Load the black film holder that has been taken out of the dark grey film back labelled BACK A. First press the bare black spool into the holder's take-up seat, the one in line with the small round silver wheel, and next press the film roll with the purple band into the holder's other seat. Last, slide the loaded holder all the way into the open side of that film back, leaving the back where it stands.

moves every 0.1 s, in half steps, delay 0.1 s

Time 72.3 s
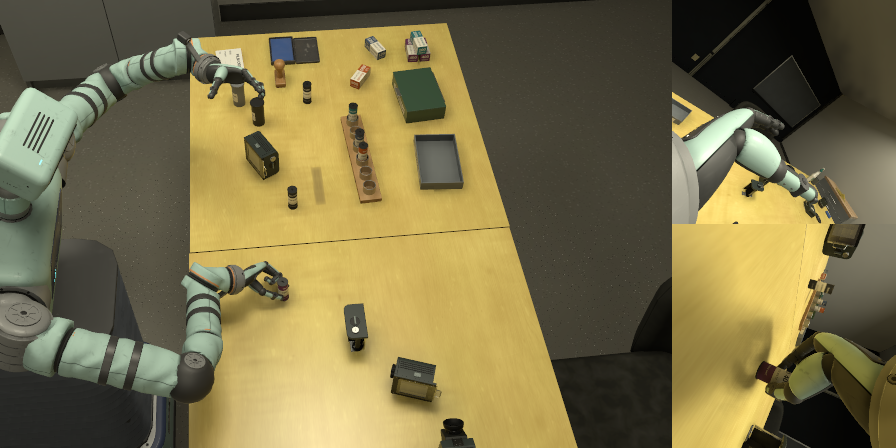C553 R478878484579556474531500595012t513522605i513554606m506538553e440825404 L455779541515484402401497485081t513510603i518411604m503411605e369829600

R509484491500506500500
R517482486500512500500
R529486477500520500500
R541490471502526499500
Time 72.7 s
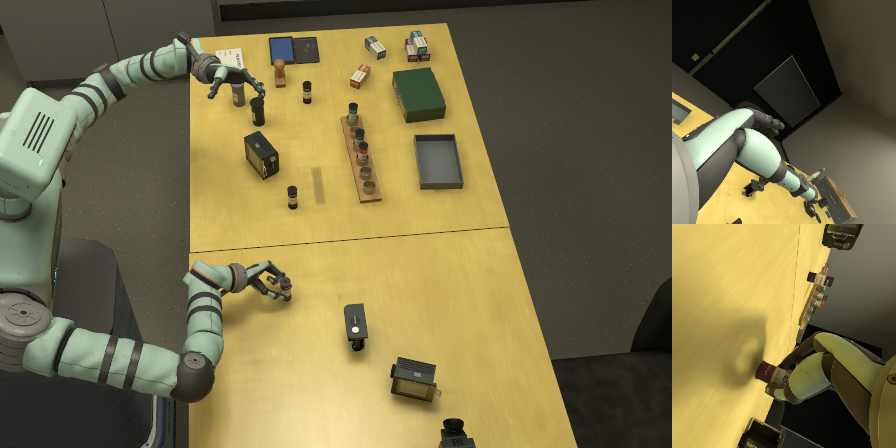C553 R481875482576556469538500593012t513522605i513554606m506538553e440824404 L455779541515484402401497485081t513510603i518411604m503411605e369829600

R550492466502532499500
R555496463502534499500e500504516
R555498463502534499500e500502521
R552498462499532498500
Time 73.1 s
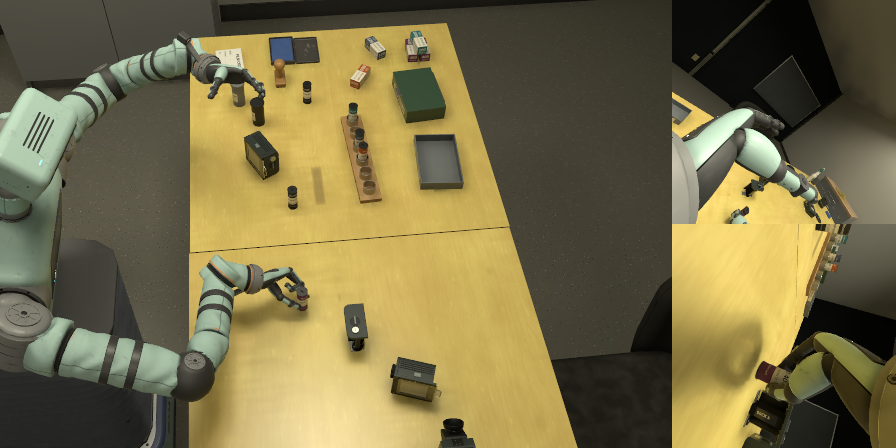C553 R491875475568557454556499583012t513522605i513554606m506538553e440825406 L455779541515484402401497485081t513510603i518411604m503411605e369829600

R548500467500528500500
R544502471502520499500
R535502481501512497500
R525502487
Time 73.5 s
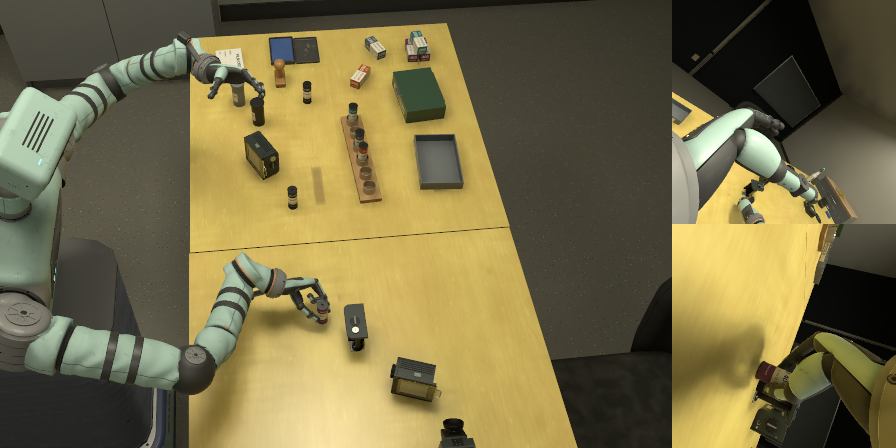C553 R503876466557556440573499568012t513522605i513554606m506538553e440827410 L455779541515484402401497485081t513510603i518411604m503411605e369829600

R516500491500502500500
R508500493
hold
R499498498
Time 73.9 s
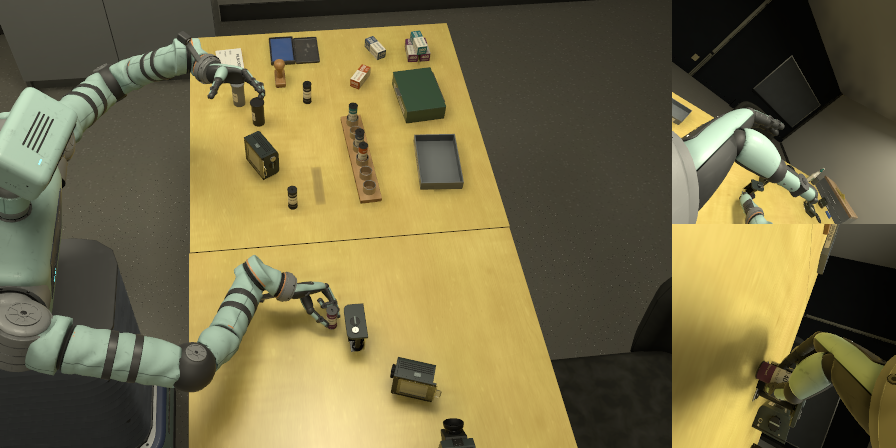C553 R506877465556556439574499567012t513522605i513554606m506538553e440826410 L455779541515484402401497485081t513510603i518411604m503411605e369829600

hold
hold
R505498497498500505500
R511498496497498511500
R512498498500498512500
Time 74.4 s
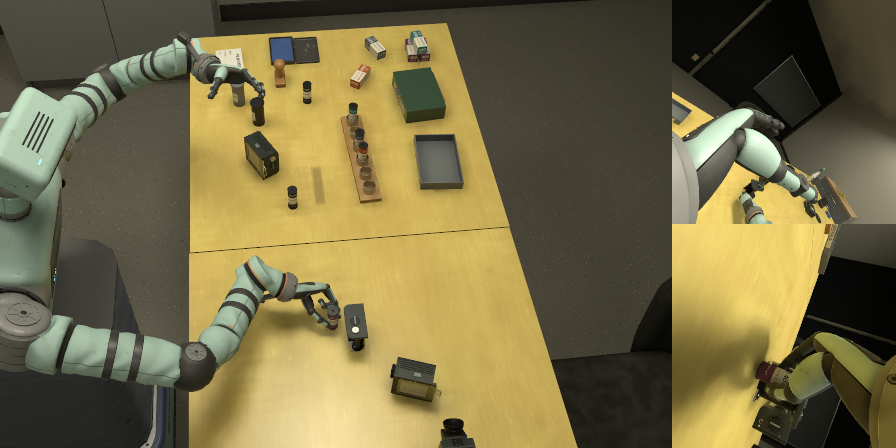C553 R507877465555557439574501567012t513522605i513554606m506538553e440826411 L455779541515484402401497485081t513510603i518411604m503411605e369829600

R514496497500500509500
R514496497499500507500
R512496498
R508494498
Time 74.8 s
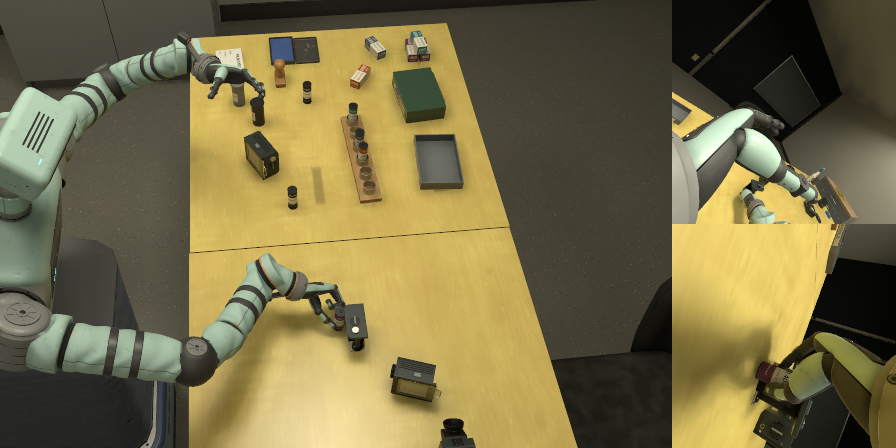C553 R511877465550560438574507567012t513522605i513554606m506538553e441824413 L455779541515484402401497485081t513510603i518411604m503411605e369829600

R505492497
R505494497
R508494498501500497500
R508496498501500493500
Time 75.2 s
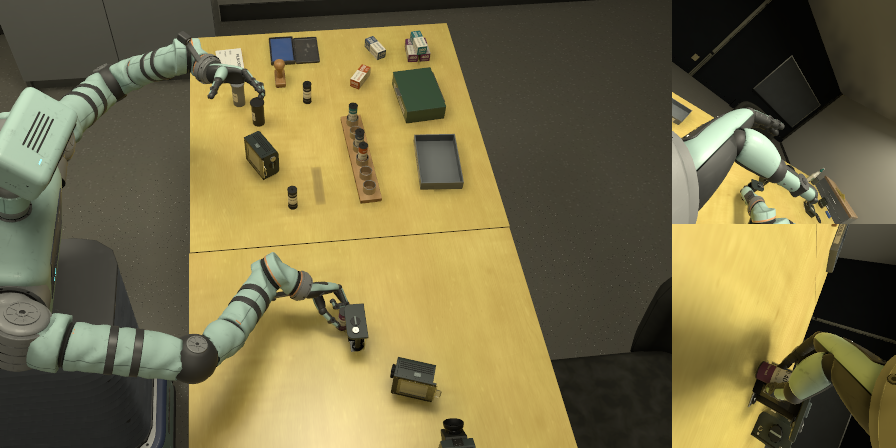C553 R513877465551560438574507567012t513522605i513554606m506538553e441824413 L455779541515484402401497485081t513510603i518411604m503411605e369829600

R508498498500500491500
R510498497501500490500e500500509
R509498495501500490500
R507498496501500493500
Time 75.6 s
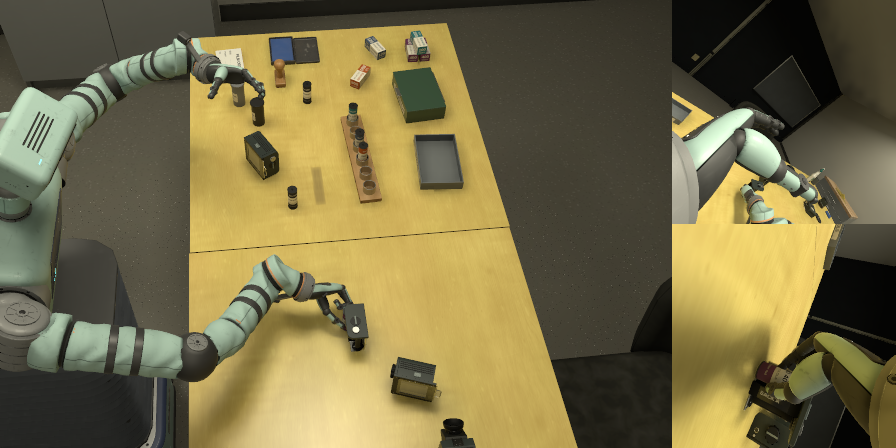C553 R515877464554557439574502567012t513522605i513554606m506538553e441824414 L455779541515484402401497485081t513510603i518411604m503411605e369829600

R505498497502500495500
R503496496
hold
hold
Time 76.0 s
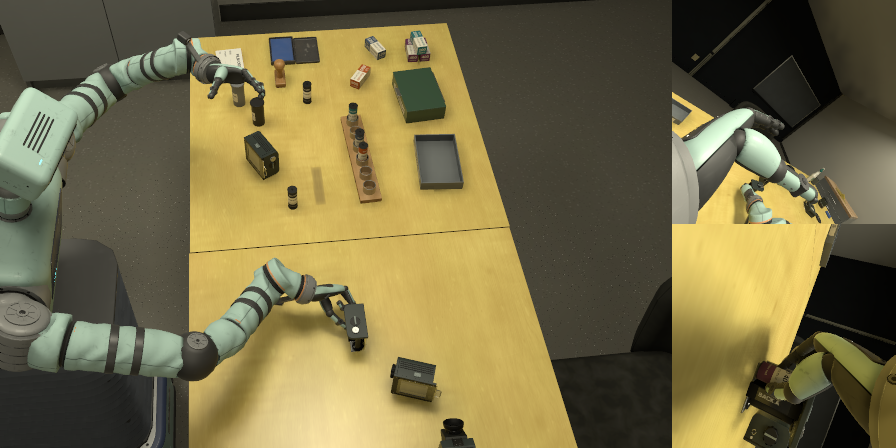C553 R517877464556556439574499567012t513522605i513554606m506538553e441824415 L455779541515484402401497485081t513510603i518411604m503411605e369829600

hold
R495498496t500506499i501494499
Rt500499500i500499500
R495498496i500501500
R496498497t500498500i500501500
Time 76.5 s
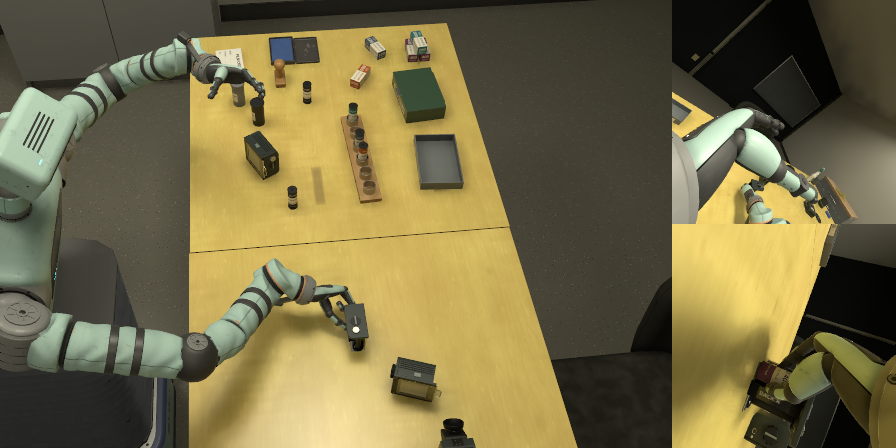C553 R517877464556556439574499567013t513520605i513555606m506538553e441824414 L455779541515484402401497485081t513510603i518411604m503411605e369829600

Rt500498500i500502500
Rt500497500i500503500
Rt500496500i500505500m500499503
Rt500499500m500500505
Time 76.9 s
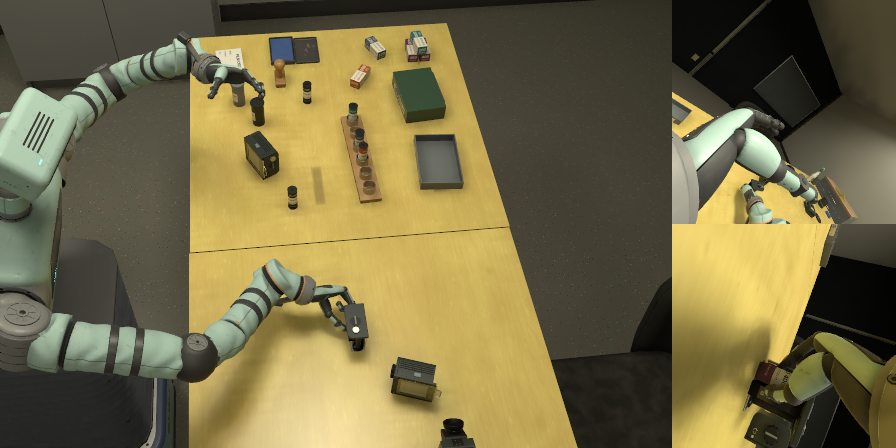C553 R516877464556556439574499567016t513518605i513557606m506538553e441825414 L455779541515484402401497485081t513510603i518411604m503411605e369829600

Rm500500505
Rm500500505
Rm500499504
R497498499m500499504
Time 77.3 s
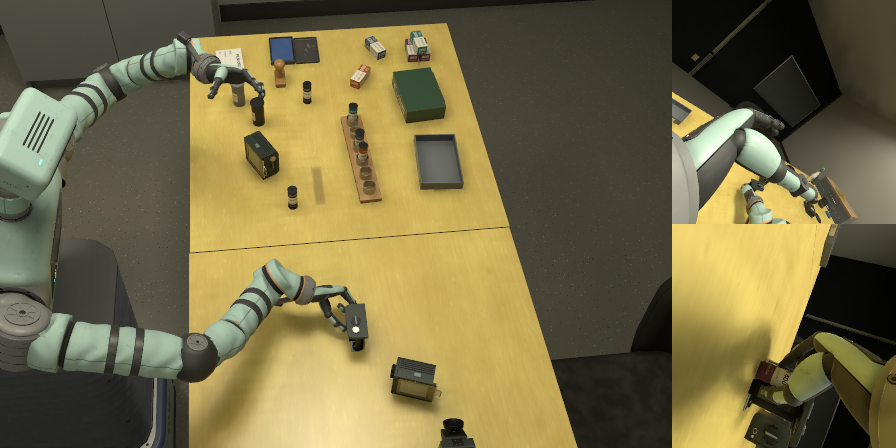C553 R516877464556556439574499567019t513517605i513561606m506537558e441825414 L455779541515484402401497485081t513510603i518411604m503411605e369829600

R495498503
R489500506
R485500510
R488500511
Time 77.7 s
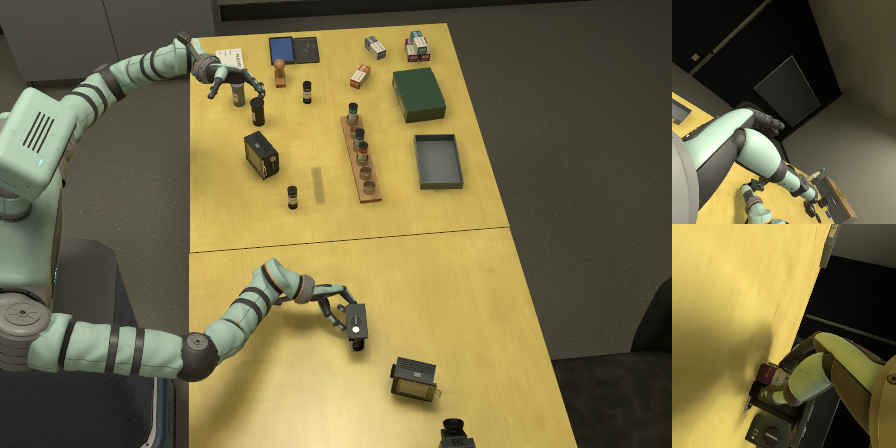C553 R515878465556556439574499567019t513517605i513561606m506536562e441825415 L455779541515484402401497485081t513510603i518411604m503411605e369829600

R493500508
R500500504
R507498501
R512496500
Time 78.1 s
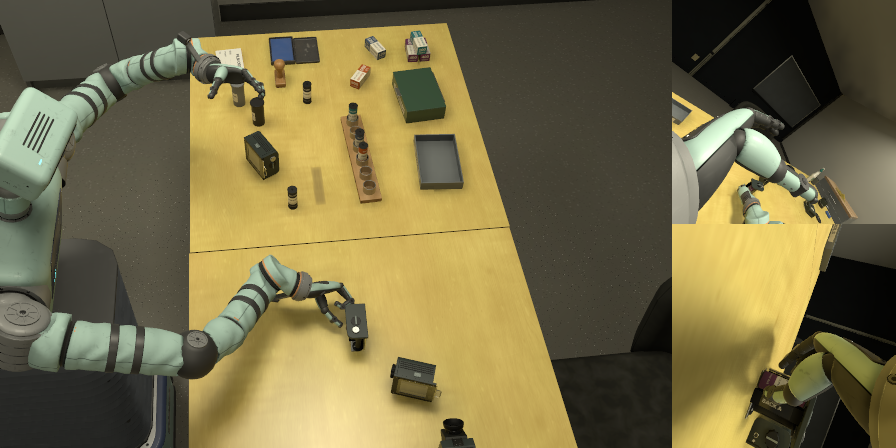C553 R515878467556556439574499567019t513517605i513561606m506536562e440826417 L455779541515484402401497485081t513510603i518411604m503411605e369829600

R513496499
R512496500
R512496500
R511496499
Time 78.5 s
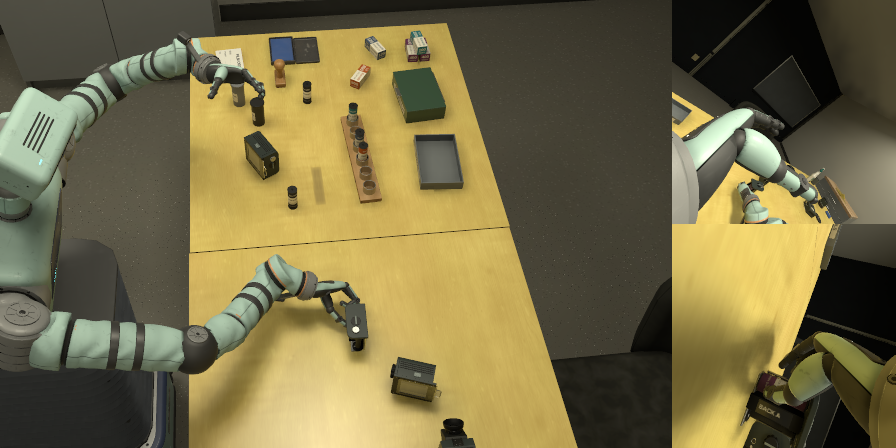C553 R518878468556556439574499567019t513517605i513561606m506536562e440826420 L455779541515484402401497485081t513510603i518411604m503411605e369829600

R508496498
R506496499t500501500
hold
hold
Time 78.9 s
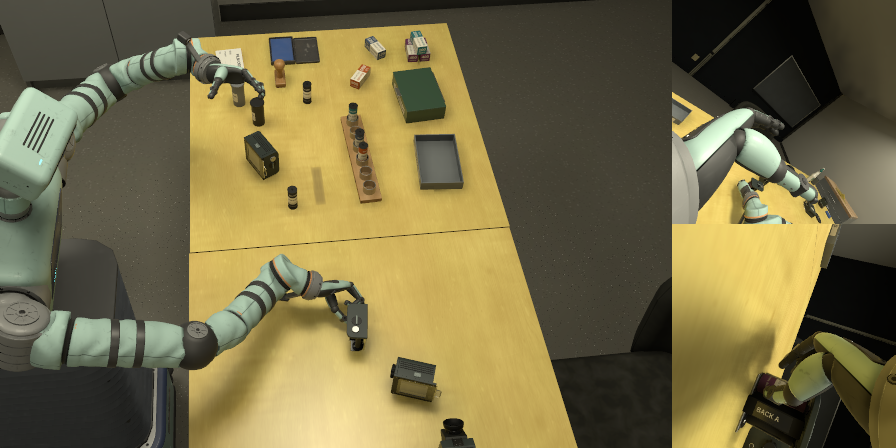C553 R520878468556556439574499567019t513517605i513561606m506536562e440826421 L455779541515484402401497485081t513510603i518411604m503411605e369829600

R494496501 L502500495507500501500
R490496503 L509504491513500499500
R485494506 L518508483521500500500
R478492510 L527514478530500500500
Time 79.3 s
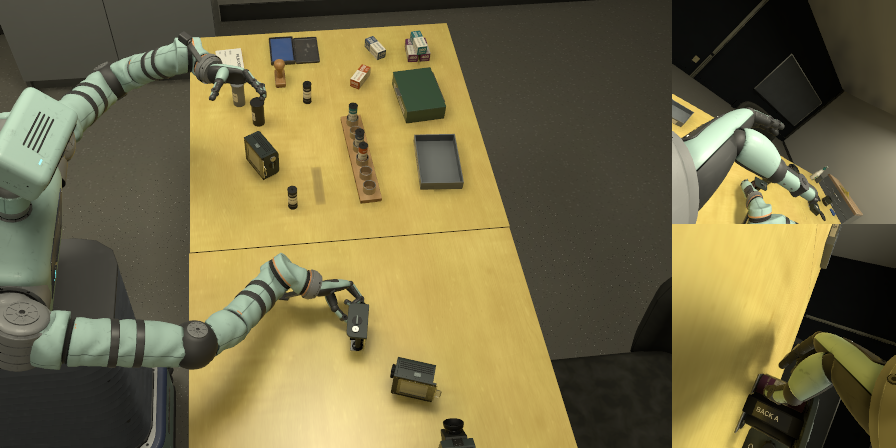C553 R519878469556556439574499567018t513518605i513561606m506536562e440826421 L457780539515491402401498485081t513510603i518411604m503411605e371825601

R468484517 L535518472538502499500
R462474523e502490504 L540520469545502498500
R459460520 L542522468546500497500
R453446514 L543522467547500499500
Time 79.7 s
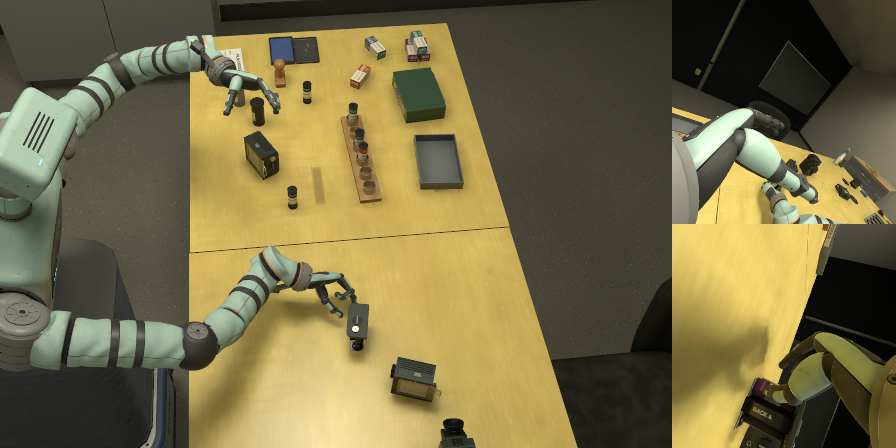C553 R512874473556556439574499567018t513518605i513561606m506536562e441824420 L466786534513520403401504487081t513510603i518411604m503411605e381816600

R453434505 L543522465549502498500
R454426500 L542524463549502498500
R460430497e506476483 L543524463547500499500
R468440495e507476487 L543524463547500499500
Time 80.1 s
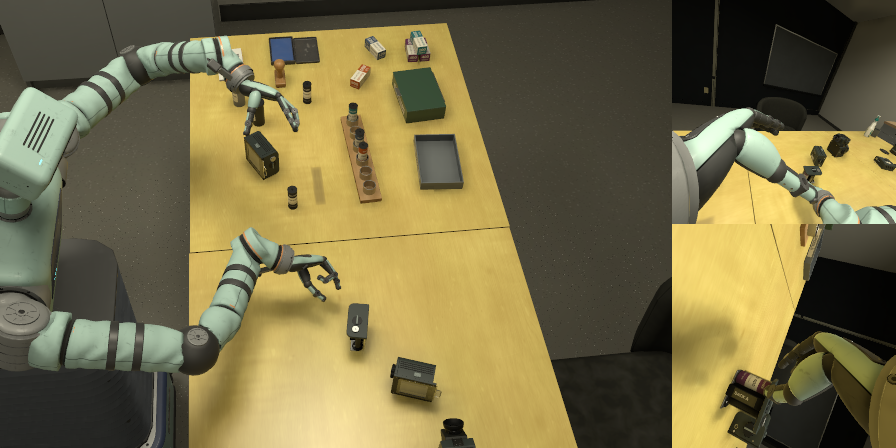C553 R503860475557556439574499568018t513518605i513561606m506536562e442820415 L476793527512553416401509491081t513510603i518411604m503411605e394808594

R477456495 L543524463549500498500
R484472495 L542524463546500497500
L536520466542502497500
R496494497 L530516472536502499500
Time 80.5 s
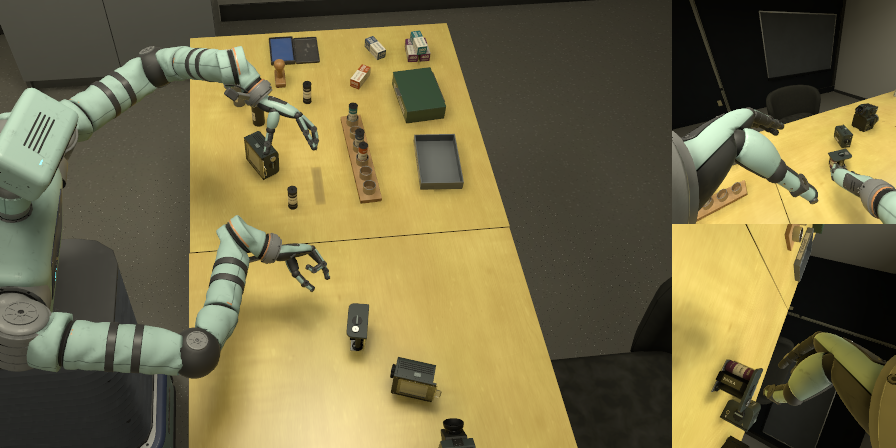C553 R498852474556556439574499567018t513518605i513561606m506536562e443818413 L486800520513579439401512496081t513510603i518411604m503411605e406803585

L521510480524500498500
L510506485515500499500
hold
L499498498502498499500
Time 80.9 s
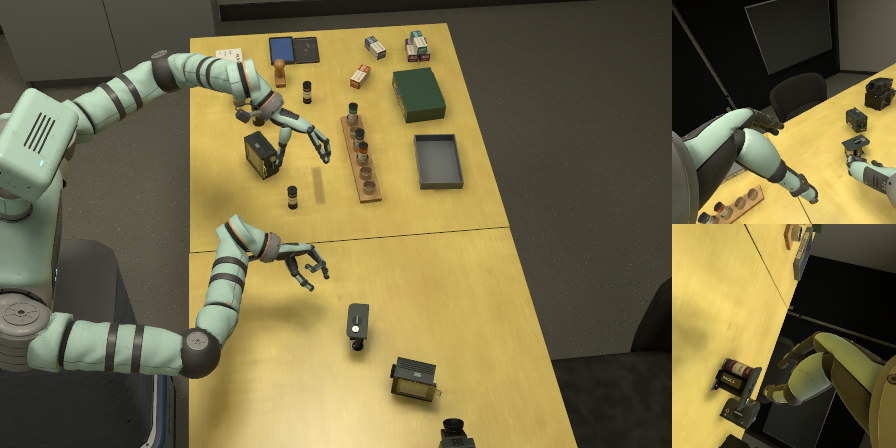C553 R498852474556556439574499567018t513518605i513561606m506536562e443818413 L490803517512588453401513499081t513510603i518411604m503411605e410801581

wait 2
L498496496
hold
L496494497
L495494496
